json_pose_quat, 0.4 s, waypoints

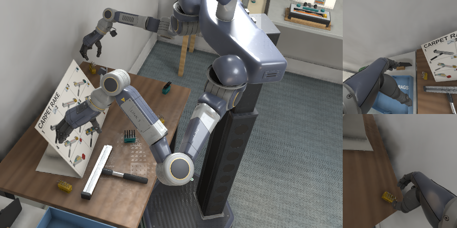R 440 -586 101, 0 0 -100, 97 24 0, 44, tips 15 17 125, 23 77 125, 6 76 125, -10 40 66, -21 39 60. L 534 188 360, 0 0 -100, -100 0 0, 96, tips 15 12 123, 21 -106 124, 4 -106 125, -13 -107 122, -28 -104 102. Base. Camera 525 1011 1238, -24 -68 -69, -97 24 10
{"right": {"position": [0.440, -0.586, 0.101], "rotation": [0.001, 0.618, 0.786, 0.000], "gripper": 0.044, "thumb": [0.015, 0.017, 0.125], "index": [0.023, 0.077, 0.125], "middle": [0.006, 0.076, 0.125], "ring": [-0.010, 0.040, 0.066], "little": [-0.021, 0.039, 0.060]}, "left": {"position": [0.534, 0.188, 0.360], "rotation": [0.000, 0.707, -0.707, -0.001], "gripper": 0.096, "thumb": [0.015, 0.012, 0.123], "index": [0.021, -0.106, 0.124], "middle": [0.004, -0.106, 0.125], "ring": [-0.013, -0.107, 0.122], "little": [-0.028, -0.104, 0.102]}, "base": [0.000, 0.000, 0.000]}

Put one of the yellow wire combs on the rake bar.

{"right": {"position": [0.439, -0.589, 0.060], "rotation": [0.000, 0.611, 0.791, 0.000], "ring": [-0.010, 0.041, 0.066]}, "left": {"rotation": [0.000, 0.707, -0.707, 0.000]}}
